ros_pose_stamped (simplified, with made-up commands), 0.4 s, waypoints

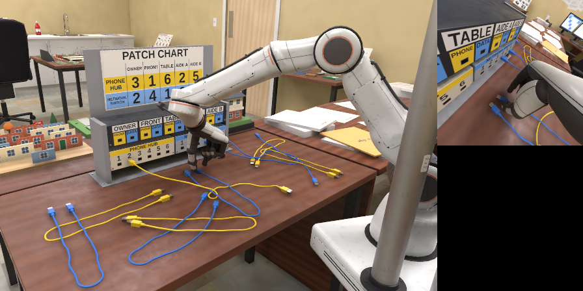R 532 421 37, 16 10 -98, 56 -83 1, 16, tips 21 40 176, 22 93 178, 9 62 105, -14 57 94, -31 56 84. Base. Camera -505 655 508, 90 -26 -36, -27 -96 2
pose: {position: {x: 0.5322, y: 0.4209, z: 0.0373}, orientation: {x: -0.952, y: -0.292, z: -0.093, w: 0.026}}
gripper: {position: 0.0165}
thumb: {thumb_x: 0.0215, thumb_y: 0.0396, thumb_z: 0.1764}
index: {index_x: 0.0219, index_y: 0.0929, index_z: 0.1783}
middle: {middle_x: 0.0088, middle_y: 0.0619, middle_z: 0.1050}
ring: {ring_x: -0.0139, ring_y: 0.0572, ring_z: 0.0936}
little: {little_x: -0.0306, little_y: 0.0558, little_z: 0.0844}
base: {forward: 0.0000, left: 0.0000, turn_left: 0.000}

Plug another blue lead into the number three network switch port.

pose: {position: {x: 0.5333, y: 0.4205, z: 0.0193}, orientation: {x: -0.952, y: -0.290, z: -0.092, w: 0.025}}
gripper: {position: 0.0160}
thumb: {thumb_x: 0.0215, thumb_y: 0.0406, thumb_z: 0.1764}
index: {index_x: 0.0223, index_y: 0.0922, index_z: 0.1783}
middle: {middle_x: 0.0088, middle_y: 0.0619, middle_z: 0.1060}
ring: {ring_x: -0.0139, ring_y: 0.0571, ring_z: 0.0934}
little: {little_x: -0.0304, little_y: 0.0558, little_z: 0.0841}
base: {forward: 0.0001, left: 0.0001, turn_left: 0.000}
